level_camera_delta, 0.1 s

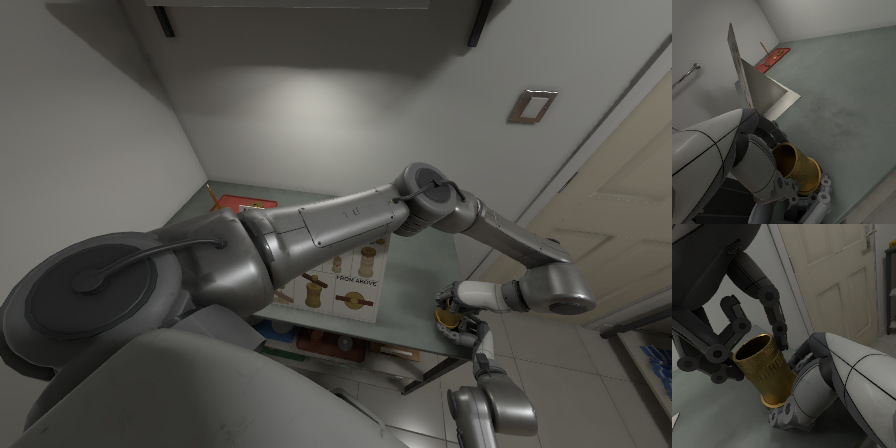R 328 668 246, -46 53 71, 84 1 54, 37, tips 13 14 134, 16 87 135, 7 48 68, -11 46 60. L 327 598 250, 1 100 0, 93 -1 -36, 45, tips 14 -20 134, 26 -82 135, 6 -82 135, -11 -44 65. Base. Head 32 47. Camera 684, 0 73 68, 100 0 0

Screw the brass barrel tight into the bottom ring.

R501503499500500499485t500526495i504472494m500500500r500500500 L500500500501553501485t503460487i497522494m500521493r500499497 B500500500
